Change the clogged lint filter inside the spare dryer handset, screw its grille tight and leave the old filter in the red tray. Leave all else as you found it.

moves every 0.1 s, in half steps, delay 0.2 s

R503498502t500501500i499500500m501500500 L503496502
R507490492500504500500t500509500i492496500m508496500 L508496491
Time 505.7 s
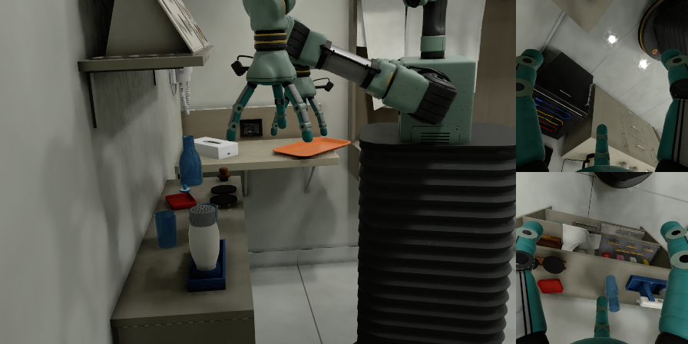C516 R528568603500600500475500403142t500418647i571541647m429541647e542518671 L505545482500600500525500597142t500582647i571459647m429459647e517503549

R508478477500510500500t500512500i490494500m510494500 L516496472
R515460453500520500500t500511500i491494500m509494500 L530498441
R519444428500528500500t500508499i491495499m509495499 L543498414
R524432412500534500500t500506500i491495500m509495500 L552498394
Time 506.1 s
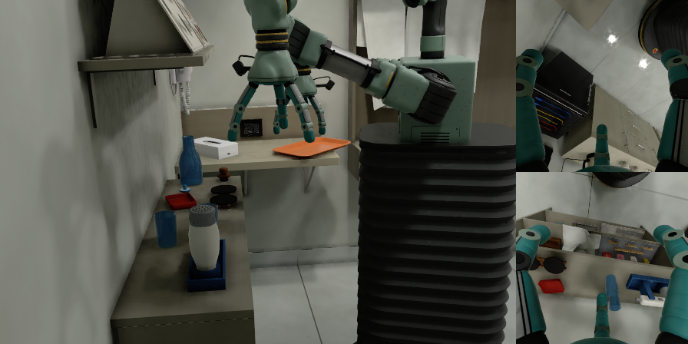C516 R529566601500600500471500404128t500428647i562536647m438536647e542517669 L506545479500600500525500597142t500582647i571459647m429459647e517503547

R525428406500538500500t500505500i491495500m509495500 L554496388
R523436419499534502500t500506500i490494500m510494500 L548496401e517490409
R520450440499528502500t500507500i490494500m510494500 L539496426
R514468467500518500500t500508500i490494500m510494500 L526496457
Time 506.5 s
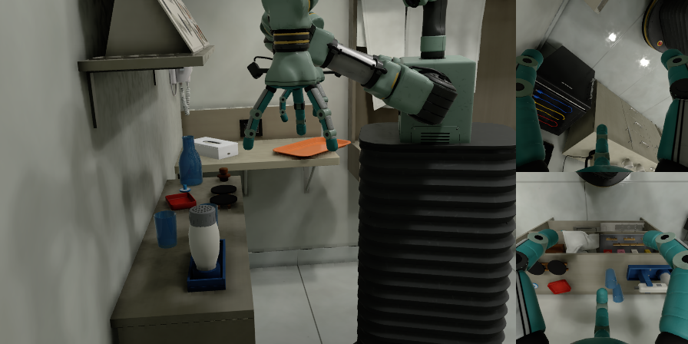C516 R532555585501600500452501412107t500436647i552530647m448530647e541510656 L514545461500600501525499597142t500582647i571459647m429459647e518501531

R507482488t500508500i496498500m504498500
Rt500508500i496498500m504498500
Rt500508500i497498500m503498500 L502496501
Rt500498500i499499500m501499500
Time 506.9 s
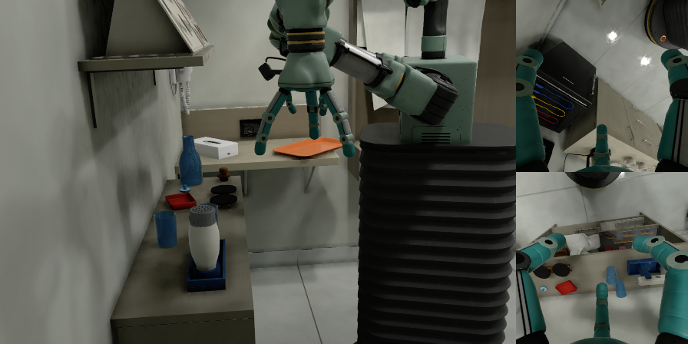C516 R534549579500600500443501418087t500445647i543525647m457525647e543505647 L518545453500600500525500597142t500582647i571459647m429459647e520499522

R504498500499500502500t500507499i486491497m514491497
Rt500504500i499499500m501499500
Rt500512499i488493498m512493498
Rt500501500i506504501m494504501 L507494504
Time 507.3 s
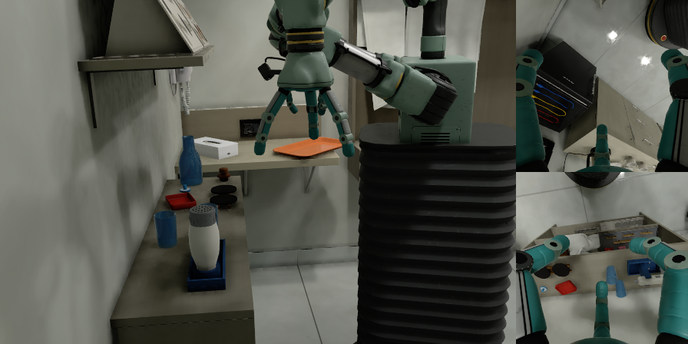C516 R534549579500600500443500418072t500451646i536520646m464520646e543505647 L518545453500600500525500597142t500582647i571459647m429459647e520499522

hold
L505494503
Ri503502500m497502500
hold
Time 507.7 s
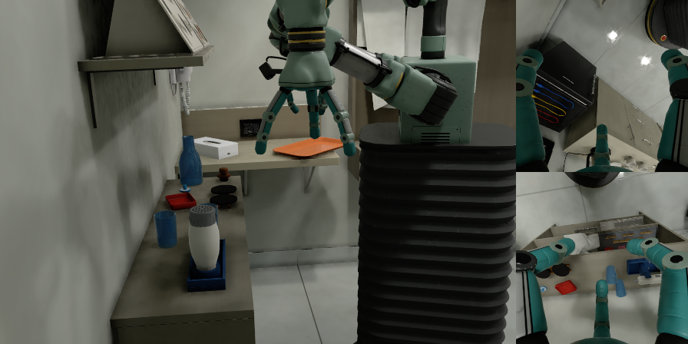C516 R534549579500600500443500418073t500455646i538522647m462522647e543505647 L518545453500600500525500597142t500582647i571459647m429459647e521499522

hold
R504500500 L503498502
R503508502e497514496 L503506502e498514499
R503520502e499526497 L503520502e498528499
R502536501e499542497 L503536502e498544499
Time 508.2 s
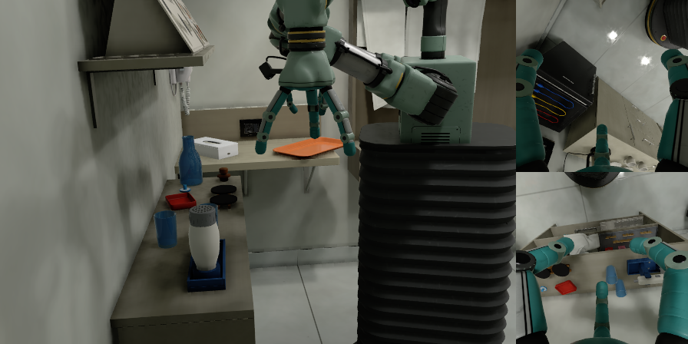C516 R534550579500600500443500418076t500454646i540523646m460523646e543506647 L518545453500600500525500597142t500582647i571459647m429459647e521499522

R502550501e499552497 L503550502e496556500
R502560501e497560498 L503558502e494564499
R503556502e498558499 L503556502e496562500
R503554502e498558499 L502552501e497560498
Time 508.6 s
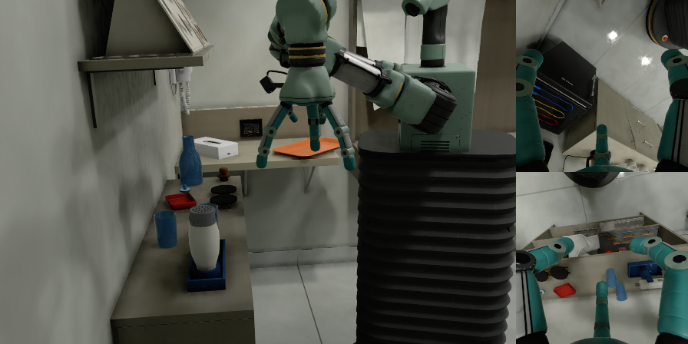C516 R534557579500600500443500418076t500454646i540523646m460523646e542512647 L518552453500600500525500597142t500582647i571459647m429459647e520505522

R503548502e498554499 L503548502e498556499
R503546502e499550497 L503544502e498554499
R503544502e501548498 L503544502e498552499
R503544502e501548498 L501544503e498552499
